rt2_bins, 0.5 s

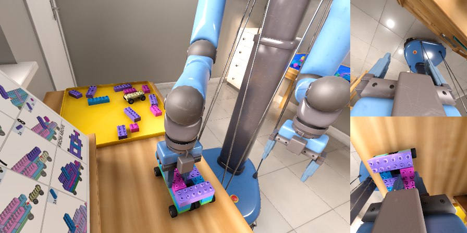R 544 78 73, 1 0 -100, 92 -38 0, 30. L 295 261 94, 0 0 -100, 0 -100 0, 94. Base. Camera 773 261 472, -61 -55 -57, -70 71 7

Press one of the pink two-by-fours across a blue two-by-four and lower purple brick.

0 125 126 119 126 131 129 255 128 128 128 128 128 128 0 128 128 128
